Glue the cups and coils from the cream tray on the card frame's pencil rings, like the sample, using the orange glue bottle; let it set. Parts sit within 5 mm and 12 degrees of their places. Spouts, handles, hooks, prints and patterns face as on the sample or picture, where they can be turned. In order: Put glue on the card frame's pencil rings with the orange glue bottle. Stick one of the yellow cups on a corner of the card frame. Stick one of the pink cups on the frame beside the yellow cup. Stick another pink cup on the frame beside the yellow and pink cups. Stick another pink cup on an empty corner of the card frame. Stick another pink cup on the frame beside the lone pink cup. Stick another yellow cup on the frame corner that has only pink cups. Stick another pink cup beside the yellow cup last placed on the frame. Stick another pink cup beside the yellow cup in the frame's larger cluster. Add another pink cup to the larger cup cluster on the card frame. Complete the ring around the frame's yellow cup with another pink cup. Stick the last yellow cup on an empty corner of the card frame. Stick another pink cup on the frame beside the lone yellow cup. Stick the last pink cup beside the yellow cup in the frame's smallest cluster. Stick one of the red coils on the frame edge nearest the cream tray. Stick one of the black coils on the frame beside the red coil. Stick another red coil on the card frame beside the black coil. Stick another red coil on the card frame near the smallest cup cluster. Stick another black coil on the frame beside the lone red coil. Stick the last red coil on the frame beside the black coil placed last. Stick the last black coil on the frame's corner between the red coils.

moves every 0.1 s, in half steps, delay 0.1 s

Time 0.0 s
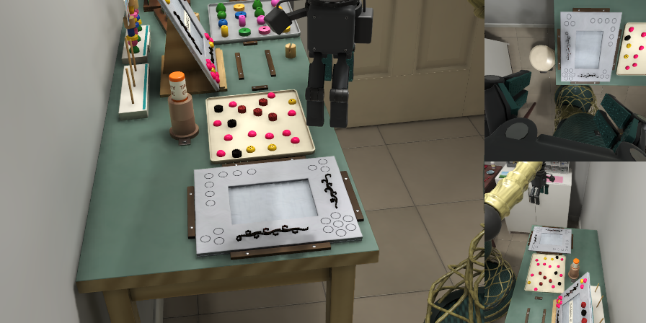C536 R520611435500600500520500598112e535564554

hold
R498500508501502503500
R495500522501504509484
R490498545503506516500
R484498568505508523477
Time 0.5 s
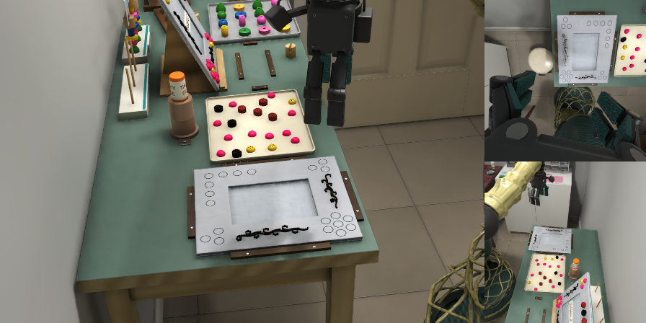C536 R518611440493600501522500597096e537562559

R478500587506510525500
R473502601508512526478
R472502606510512526500
R471502608510512526480
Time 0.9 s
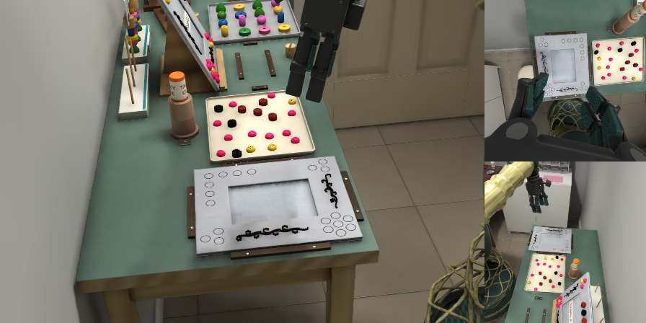C536 R513612461475596508530500595064e545557575

R475502601510510526500
R479502590510510526500
R484500568510510522500
R488500544507508517500
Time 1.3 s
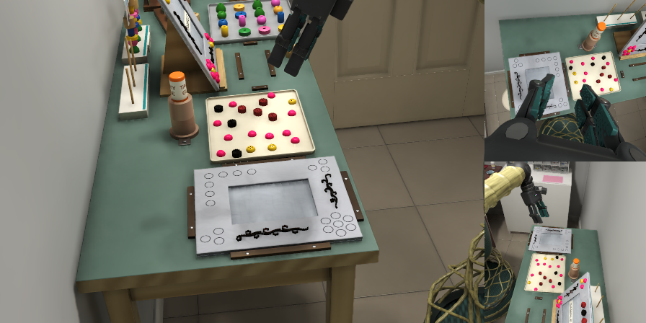C536 R508612480458589516537501593048e555554589

R492502525505506510500
R497500510
R500500500502500501500
R501500498
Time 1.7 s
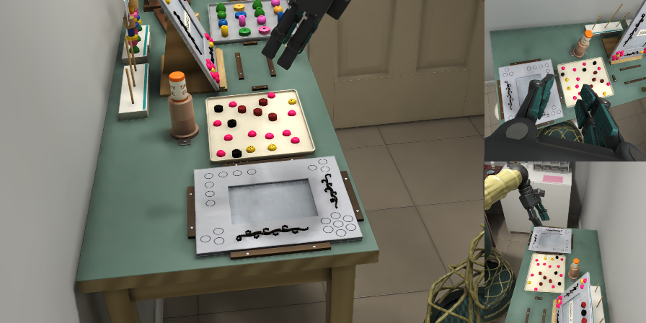C536 R507612483455587519539500592048e556553590

hold
R494502504
R484506510502502501500
R468512521501504503500
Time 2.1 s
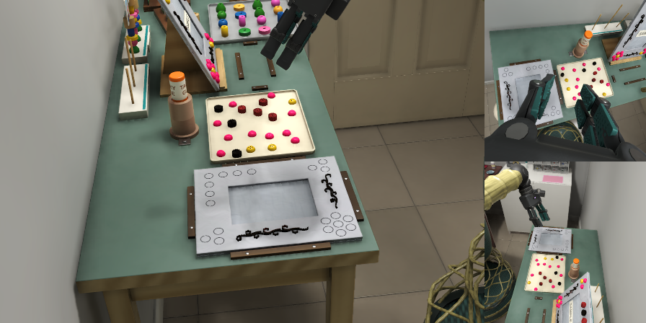C536 R505613484455587520540500592048e556554590

R452520531501506504500
R438526543501508504500e487528521
R424530551503508503500e486534525
R419532556503508503500e486534523
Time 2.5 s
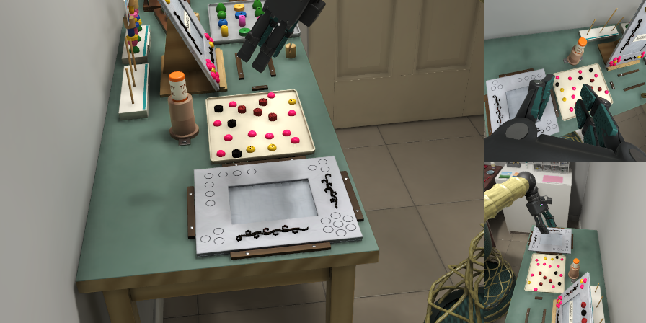C536 R492618493454585523545500590048e554559594

R417532555503508505500
R417532555502506507500
R417534555503506505500
R424530551503508505500
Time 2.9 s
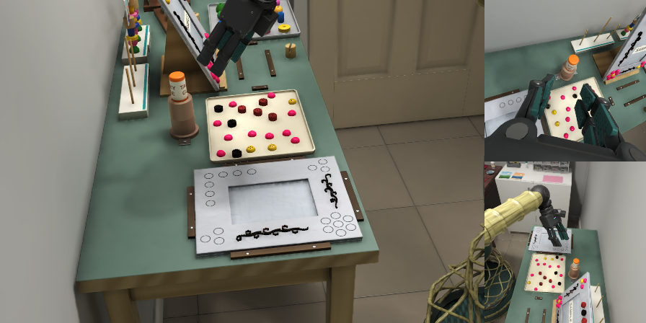C536 R474625505453584527549500587048e551566598

R435526544503508505500
R449518534503506505500e489522507
R465512524
R481508513501502503500
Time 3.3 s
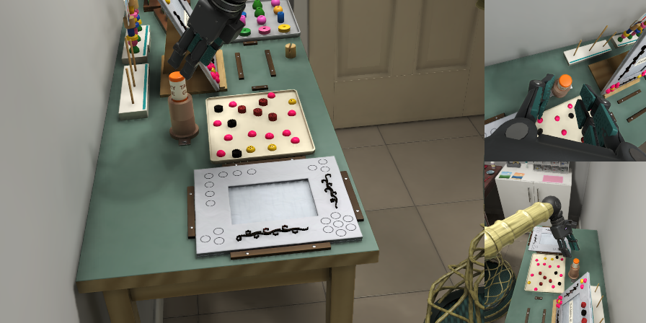C536 R463630513452582530553500585048e549570600

hold
R499498497
hold
hold
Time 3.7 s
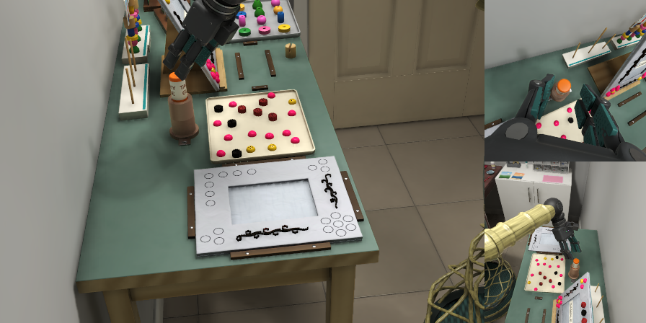C536 R462630513451582531554500584048e549570600

R497506501
R490516505
R479532512
R469546517500500500497
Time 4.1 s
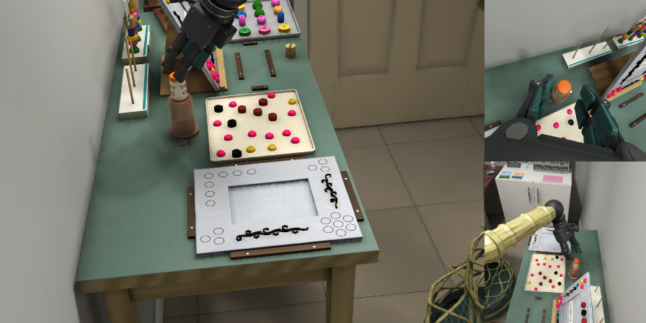C536 R460634515451582531553500584048e548572600

R467548519
R472542516
R479530512
R487522508
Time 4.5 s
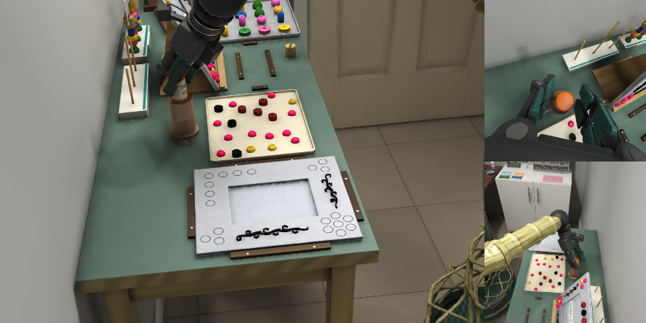C536 R453643518451582531554500584045e545577601

R492514506
hold
hold
R501498498500500500481
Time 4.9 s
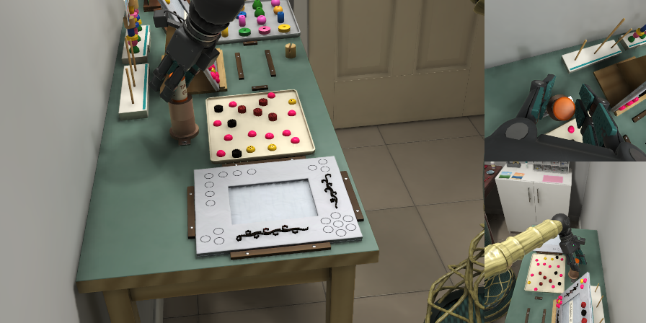C536 R452644519451582531554500584045e545578601

hold
hold
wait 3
R500486500
R500468500
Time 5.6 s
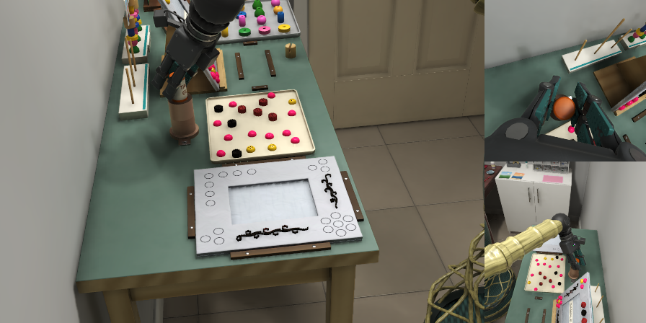C536 R452644519452582531554500584028e545577601

R501444498e508484501
R504428495
R519422487
R542426474
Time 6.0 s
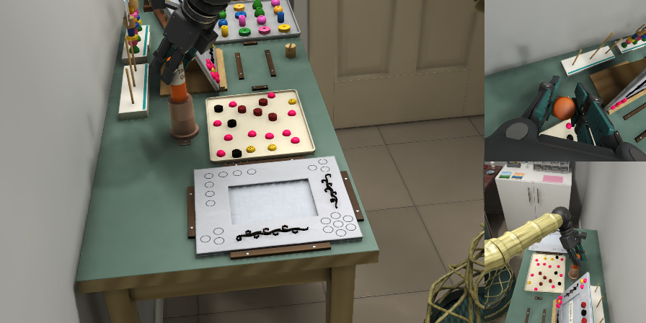C536 R453632518452582531554500584028e548572600

R569452457500498500500
R586484444500496500500
R591504439500492500500e509482490
R592510437500490500500e505486491
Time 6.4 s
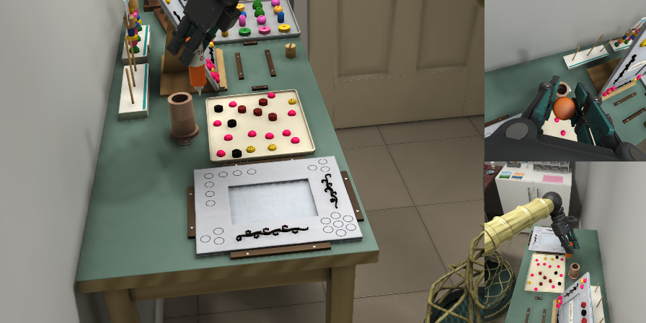C536 R468624509450582530552500586028e551565598

R593512440501488498500e502486486
R594512438501488498500
R594512438499488497500
R594514438498488499500
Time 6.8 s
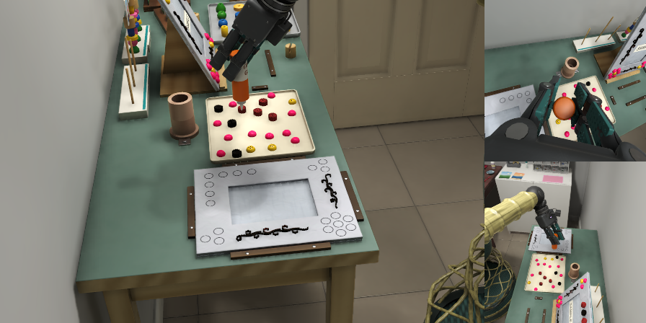C536 R488626496448581525544500590028e552561595

R593518440500488500500e493484468
R591524441501488498500
R573536450499490497500
R557544462499490497500
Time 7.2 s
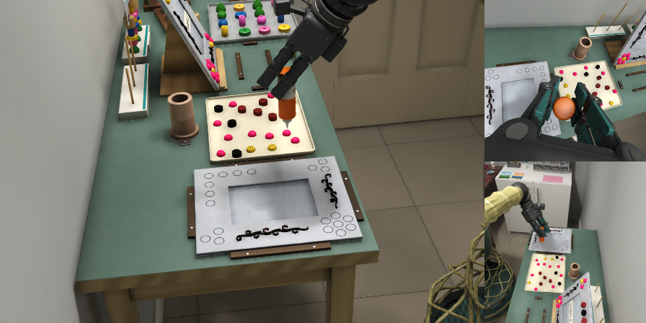C536 R508630483446581521536500593028e551558588

R533544477501490498500
R514536488
R506520496498496499500
hold
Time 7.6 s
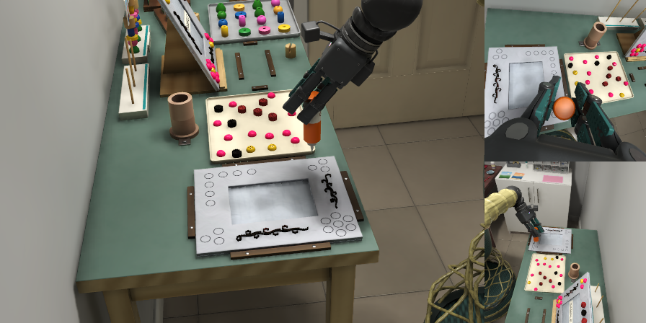C536 R514639479445582518531500595028e548559585

hold
hold
R498510499
R497522501
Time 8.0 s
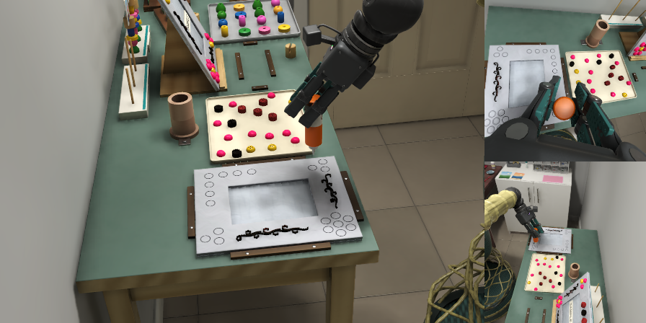C536 R514639479445582517530500595028e548559585

R497526501
R500522500e489514496
R503518499e489512496
R500516500e493508496
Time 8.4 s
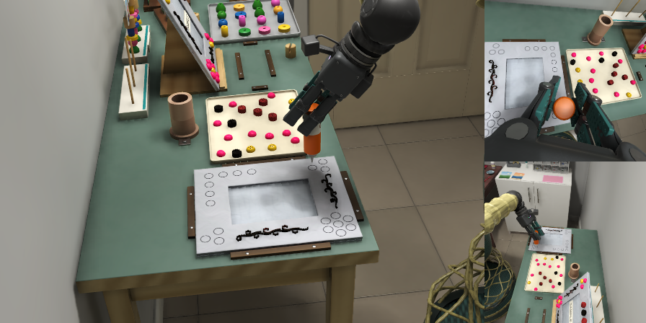C536 R514644479445582517530500595028e546562585

R500512500e495506496
R501510498
hold
hold
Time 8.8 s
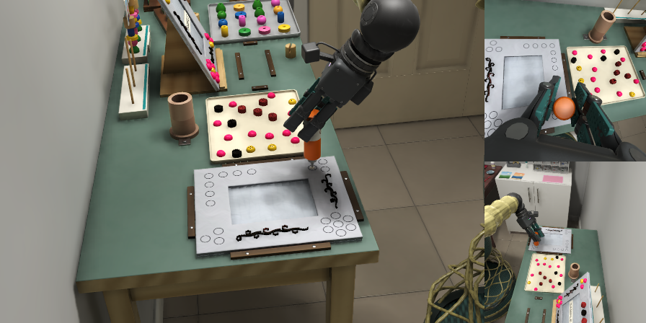C536 R513646479445582517530500595028e545563584

R505492504
R512482508
R522482516
R529494522
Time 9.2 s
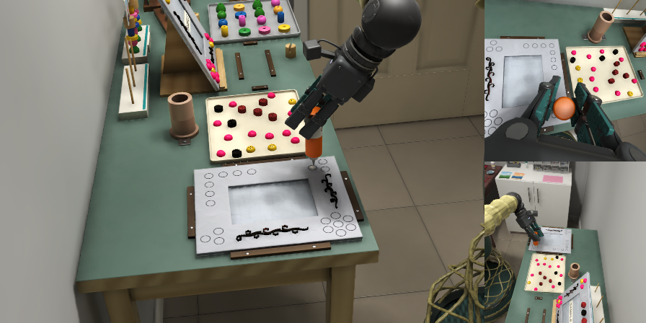C536 R515644481445582517530500596028e547561586

R520508517
R508514507
R502510501
R501502498
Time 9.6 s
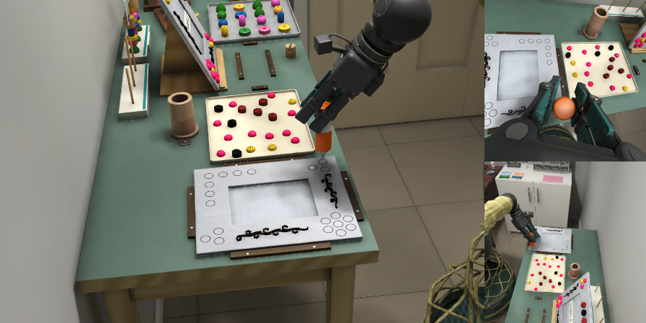C536 R519646483445582517530500596028e548561588

R501490496
R502482488
R502488475
R502498467e484498465
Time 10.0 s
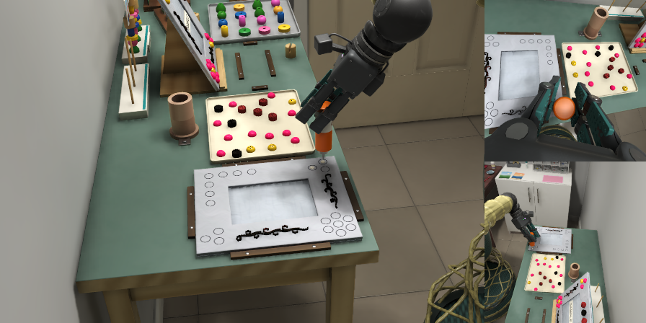C536 R519644482445582517530500595028e548560586

R502510475e483504474
R501516490e490506486
Re496504494
hold
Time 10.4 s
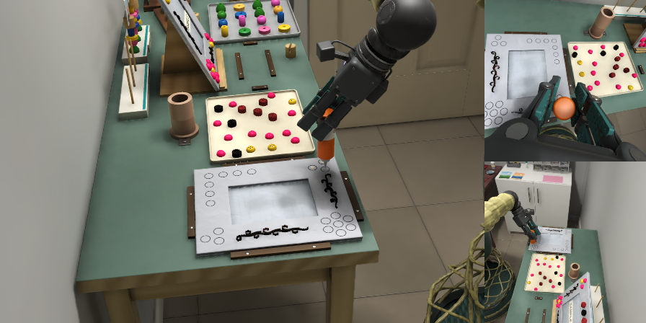C536 R519646478445582517530500595028e546560582

R500488494
R501478485
R501478458
R502486429
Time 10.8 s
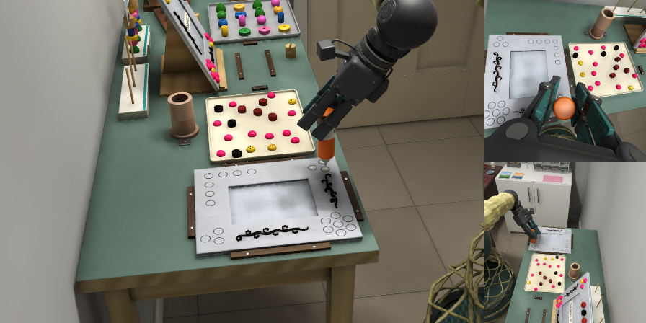C536 R519643476445582517530500595028e546558578

R502496404e471490402
R503500396e470496393
R503502402500500500500e477500398
R502506417e482502412
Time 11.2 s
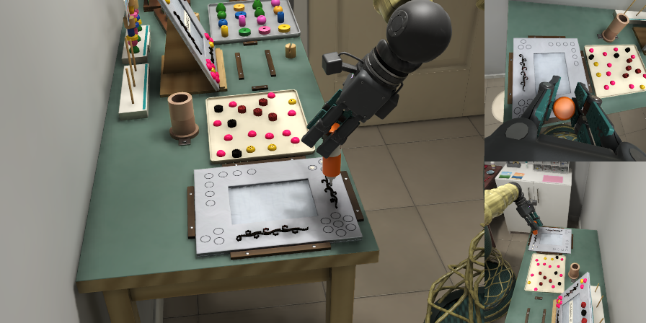C536 R520642455445582517530500595028e540557557

R502516448
R501522477
R500516494
R501504498
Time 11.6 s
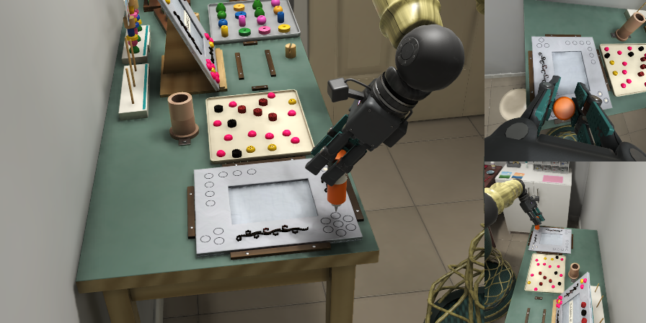C536 R520646446445582518530500595028e538558548

R505492497
R509484497
R520488492
R527498488
